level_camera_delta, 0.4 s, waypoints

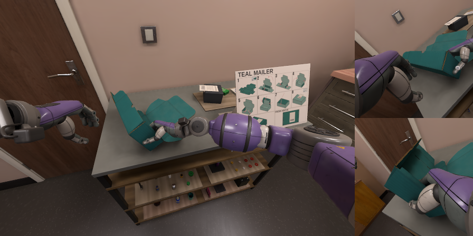R -126 395 331, -76 49 -43, -50 0 87, 4, tips 15 43 122, 21 61 124, 4 61 123, -12 62 121. L -249 266 259, 6 97 22, -5 22 -97, 39, tips 15 -20 124, 21 -74 125, 4 -74 125, -12 -75 122. Base. Head -14 40. Camera 1313, 0 64 77, 100 0 0

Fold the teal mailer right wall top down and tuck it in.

R482507488518499469496t503526487i499485495m501490496r500496499 L474499472503515505501t500500500i500500500m500500500r500500500 B500500500
